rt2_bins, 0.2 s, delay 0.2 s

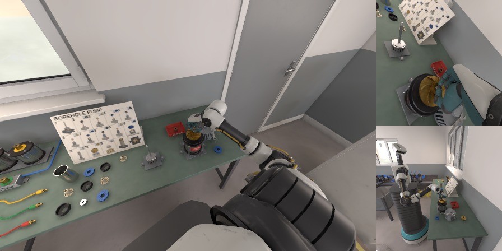R 443 -361 172, -1 1 -100, 95 32 0, 0, tips 17 36 105, 18 58 108, 7 45 64, -10 43 57, -22 42 52. Base. Head -35 45. Camera 61 -52 716, 57 -40 -71, -57 -82 0

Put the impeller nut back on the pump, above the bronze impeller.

0 128 128 127 129 129 55 255 128 128 128 128 128 128 128 128 128 128 128 128 128 128 128 128 128 128 128 128
